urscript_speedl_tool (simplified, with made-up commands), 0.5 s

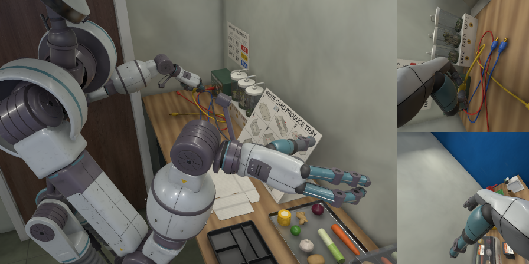R 221 405 528, 91 21 35, 35 2 -94, 119, tips 21 -14 152, 30 130 154, 6 130 155. L -62 801 1719, 17 77 61, -96 -2 29, 4, tips 24 -40 133, 27 -74 136, 9 -56 78. Base. Camera 1730, -3 53 85, 100 6 0

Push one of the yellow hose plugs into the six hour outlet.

right: speedl(in_tool([0.000, 0.000, 0.000, 0.00, 0.00, 0.00]), a=5)
right: rq_move(0)
right: set_thumb([0.000, 0.000, 0.000])
right: set_index([0.000, 0.000, 0.000])
right: set_middle([0.000, 0.000, 0.000])
left: speedl(in_tool([-0.048, -0.067, 0.069, 0.65, 0.04, 0.79]), a=5)
left: rq_move(255)
left: set_thumb([0.000, 0.000, 0.000])
left: set_index([0.000, 0.000, 0.000])
left: set_middle([0.000, 0.000, 0.000])
set_base([0.000, 0.000, 0.000])
